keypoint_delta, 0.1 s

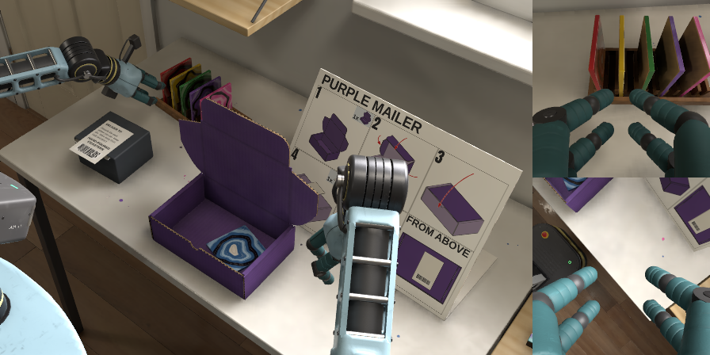R 117 795 632, -5 97 25, 98 0 19, 43, tips 19 -30 131, 19 30 131, -19 30 131, -19 -30 131. L -251 958 1246, 50 71 50, 71 0 -70, 14, tips 19 15 131, 19 -15 131, -19 -15 131, -19 15 131. Base. Camera 1061, 0 70 71, 100 0 0

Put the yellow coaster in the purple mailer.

R500500500496500499504500500t500500500i500501501m500501501r500499501 L500501501500498502500498502t500500500i500500500m500500500r500500500 B500500500
